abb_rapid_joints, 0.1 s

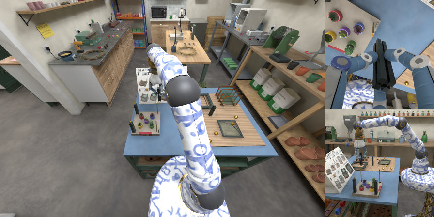R joints -29 33 -14 66 5 83 107, 561 178 1142, -1 -6 -100, 0 -100 6, 15, tips 0 -12 146, 15 8 146, -16 9 146. Torso joints 583. Base. Head 0 49. Camera 18 152 1605, 66 0 -75, 0 -100 0
MoveAbsJ [-29.1,33.4,-14.0,65.8,4.6,82.9,106.8], vmax, fine, tool0;
g_MoveTo 15.5;
Set_thumb [0.0,-12.2,145.8];
Set_index [15.1,8.2,146.3];
Set_middle [-15.6,8.7,145.9];
Set_torso [582.7];
Set_base [0.0,0.0,0.0];
Set_head [0.0,48.7];

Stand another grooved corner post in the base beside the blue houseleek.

MoveAbsJ [-30.3,34.7,-13.6,64.1,5.0,83.4,108.5], vmax, fine, tool0;
g_MoveTo 1.0;
Set_thumb [0.0,-5.2,142.4];
Set_index [1.2,2.9,139.3];
Set_middle [-2.4,3.6,139.6];
Set_base [-0.1,-0.1,0.0];
Set_head [-0.1,48.7];
